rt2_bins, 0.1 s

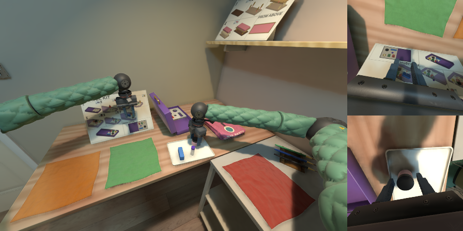R 636 -221 34, 0 0 -100, -96 -28 0, 59. L 796 163 151, 0 0 -100, -18 98 0, 32. Base. Camera 152 -14 542, 83 -13 -54, -15 -99 0

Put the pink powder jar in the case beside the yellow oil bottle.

0 128 128 128 128 128 128 210 128 128 128 128 128 128 180 128 128 128
